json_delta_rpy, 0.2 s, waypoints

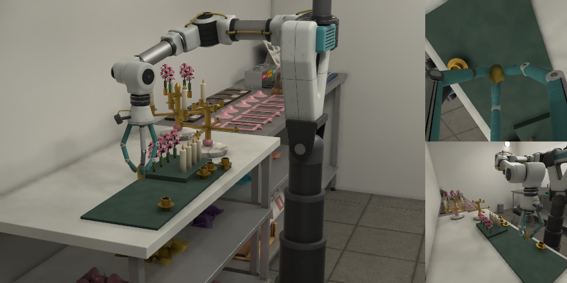R 483 122 120, 1 1 -100, 59 -81 0, 22, tips 0 -17 199, 16 10 199, -14 8 199. Base. Camera -466 1800 728, 38 -89 -26, -92 -39 0

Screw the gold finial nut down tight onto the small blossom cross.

{"arm": {"position": {"x": 4.5, "y": -69.0, "z": 15.9}, "rotation": {"roll": -0.3, "pitch": 0.5, "yaw": 2.5}, "grip": 0.04, "thumb": {"thumb_x": 0.0, "thumb_y": 7.1, "thumb_z": -2.0}, "index": {"index_x": -8.8, "index_y": -5.9, "index_z": -2.9}, "middle": {"middle_x": 9.1, "middle_y": -5.9, "middle_z": -3.0}}, "base": {"forward": 0.0, "left": 0.3, "turn_left": 0.0}}
